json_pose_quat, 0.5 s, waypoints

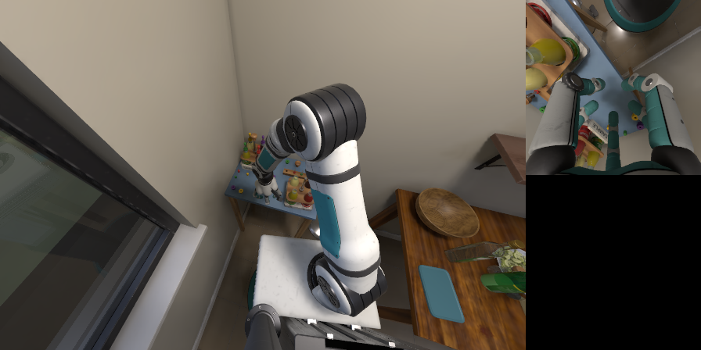R 421 214 150, 6 -9 -99, 19 98 -8, 51, tips 0 -34 147, 31 -10 146, 19 27 146, -20 27 147, -32 -10 146. Base. Camera 12 196 945, 55 6 -83, 10 -99 0
{"arm": {"position": [0.421, 0.214, 0.150], "rotation": [0.032, 0.095, 0.994, -0.041], "gripper": 0.051, "thumb": [0.000, -0.034, 0.147], "index": [0.031, -0.010, 0.146], "middle": [0.019, 0.027, 0.146], "ring": [-0.020, 0.027, 0.147], "little": [-0.032, -0.010, 0.146]}, "base": [0.000, 0.000, 0.000]}

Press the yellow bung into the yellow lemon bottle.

{"arm": {"position": [0.489, 0.365, 0.058], "rotation": [0.002, 0.199, 0.980, 0.001], "thumb": [0.000, -0.033, 0.146], "index": [0.032, -0.011, 0.146], "ring": [-0.020, 0.028, 0.147]}}
